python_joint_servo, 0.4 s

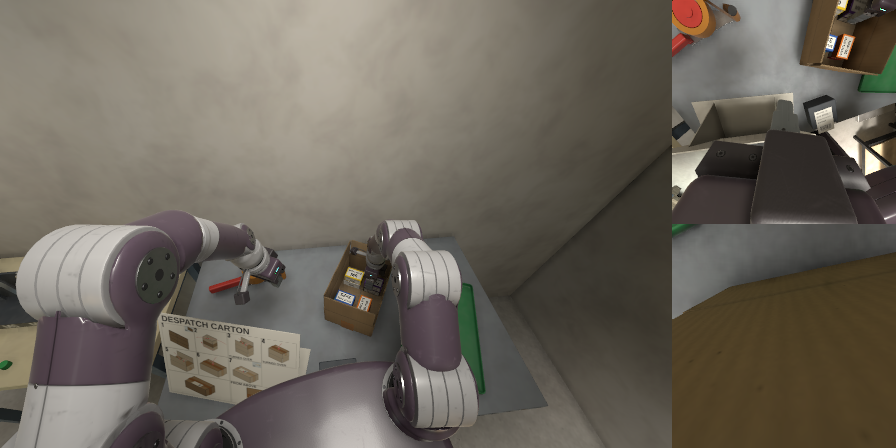R joints 14 57 48 47 0 28 113, 485 -295 72, 0 0 -100, -79 61 0, 59. L joints -17 2 41 99 21 30 -38, 407 43 347, 11 -22 -97, -61 -79 10, 0. Torso joints 861. Base. Camera 20 -22 957, 66 -18 -73, -26 -97 0
right.servo_j([0.245, 0.990, 0.834, 0.822, 0.002, 0.497, 1.978])
right.gripper.move(0.059)
left.servo_j([-0.294, 0.040, 0.708, 1.730, 0.362, 0.515, -0.655])
left.gripper.move(0.000)
torso.move(0.861)
base.move(0.000, 0.000, 0.000)

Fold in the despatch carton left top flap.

right.servo_j([0.247, 0.957, 0.843, 0.844, 0.002, 0.500, 1.976])
left.servo_j([-0.294, 0.040, 0.708, 1.729, 0.362, 0.516, -0.656])
